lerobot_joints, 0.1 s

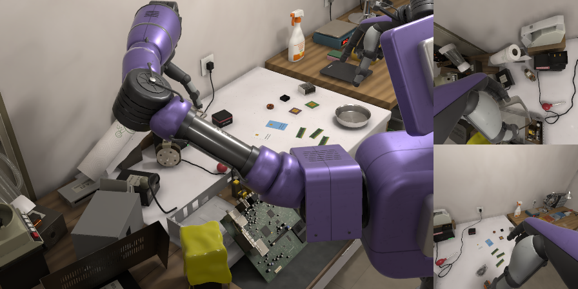R joints 111 19 -73 106 -105 85 -79, 665 114 408, -2 45 -89, 100 -3 -3, 109, tips 26 -11 218, 26 174 219, 11 76 130, -17 70 116, -37 68 105. L joints -15 122 23 87 117 -103 93, 595 697 324, -21 -53 -82, 3 -85 53, 76, tips 27 -27 218, 42 -128 219, 11 -130 220, -17 -74 98, -39 -73 89. Torso joints 436. Camera -894 619 1236, 82 -2 -58, -6 -100 -5
{"right_j1.pos": 111.4, "right_j2.pos": 18.5, "right_j3.pos": -73.0, "right_j4.pos": 106.3, "right_j5.pos": -104.6, "right_j6.pos": 84.8, "right_j7.pos": -79.2, "right_grip.pos": 65, "right_thumb_x.pos": 26.2, "right_thumb_y.pos": -10.5, "right_thumb_z.pos": 217.7, "right_index_x.pos": 26.0, "right_index_y.pos": 173.9, "right_index_z.pos": 219.2, "right_middle_x.pos": 10.6, "right_middle_y.pos": 76.1, "right_middle_z.pos": 130.1, "right_ring_x.pos": -17.1, "right_ring_y.pos": 70.0, "right_ring_z.pos": 115.9, "right_little_x.pos": -37.1, "right_little_y.pos": 68.3, "right_little_z.pos": 104.7, "left_j1.pos": -15.4, "left_j2.pos": 122.1, "left_j3.pos": 22.8, "left_j4.pos": 86.7, "left_j5.pos": 116.6, "left_j6.pos": -103.1, "left_j7.pos": 93.3, "left_grip.pos": 45, "left_thumb_x.pos": 26.7, "left_thumb_y.pos": -27.2, "left_thumb_z.pos": 217.7, "left_index_x.pos": 41.6, "left_index_y.pos": -128.0, "left_index_z.pos": 219.4, "left_middle_x.pos": 10.7, "left_middle_y.pos": -130.1, "left_middle_z.pos": 219.7, "left_ring_x.pos": -17.2, "left_ring_y.pos": -74.3, "left_ring_z.pos": 98.1, "left_little_x.pos": -38.6, "left_little_y.pos": -73.1, "left_little_z.pos": 89.2, "t1.pos": 436.3}

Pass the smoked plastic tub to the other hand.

{"right_j1.pos": 107.7, "right_j2.pos": 21.2, "right_j3.pos": -71.4, "right_j4.pos": 108.8, "right_j5.pos": -106.6, "right_j6.pos": 79.8, "right_j7.pos": -75.8, "right_grip.pos": 65, "right_thumb_x.pos": 25.6, "right_thumb_y.pos": -9.9, "right_thumb_z.pos": 217.2, "right_index_x.pos": 26.0, "right_index_y.pos": 173.9, "right_index_z.pos": 219.2, "right_middle_x.pos": 10.6, "right_middle_y.pos": 76.1, "right_middle_z.pos": 129.9, "right_ring_x.pos": -17.9, "right_ring_y.pos": 70.0, "right_ring_z.pos": 116.3, "right_little_x.pos": -36.7, "right_little_y.pos": 68.3, "right_little_z.pos": 104.5, "left_j1.pos": -15.9, "left_j2.pos": 120.3, "left_j3.pos": 24.6, "left_j4.pos": 87.3, "left_j5.pos": 124.7, "left_j6.pos": -101.5, "left_j7.pos": 99.9, "left_grip.pos": 36, "left_thumb_x.pos": 26.5, "left_thumb_y.pos": -36.4, "left_thumb_z.pos": 216.7, "left_index_x.pos": 41.3, "left_index_y.pos": -124.1, "left_index_z.pos": 218.8, "left_middle_x.pos": 10.5, "left_middle_y.pos": -124.2, "left_middle_z.pos": 218.5, "left_ring_x.pos": -17.4, "left_ring_y.pos": -74.7, "left_ring_z.pos": 97.6, "left_little_x.pos": -37.6, "left_little_y.pos": -72.4, "left_little_z.pos": 89.3, "t1.pos": 436.4}
